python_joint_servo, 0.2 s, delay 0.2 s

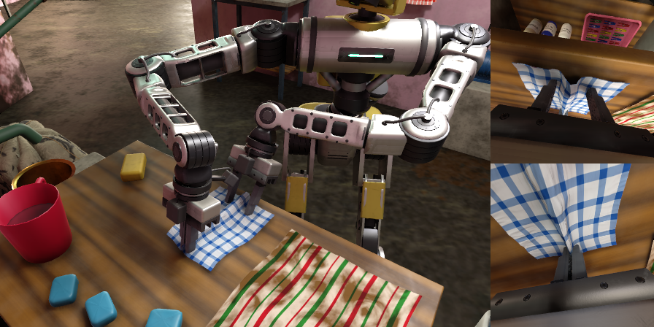R joints 71 65 -79 105 -112 81 -106, 460 -342 15, 20 -12 -97, 55 83 1, 3. L joints 71 -23 -94 81 -136 80 -108, 333 -257 17, 42 -29 -86, 58 82 0, 51. Torso joints 331. Camera 888 -162 547, -79 -12 -60, -13 99 -2
right.servo_j([1.241, 1.142, -1.385, 1.832, -1.950, 1.418, -1.848])
right.gripper.move(0.003)
left.servo_j([1.243, -0.404, -1.640, 1.411, -2.380, 1.401, -1.891])
left.gripper.move(0.051)
torso.move(0.331)

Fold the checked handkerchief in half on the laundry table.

right.servo_j([1.234, 1.139, -1.392, 1.823, -1.955, 1.411, -1.851])
right.gripper.move(0.000)
left.servo_j([1.237, -0.405, -1.648, 1.409, -2.373, 1.407, -1.884])
left.gripper.move(0.036)
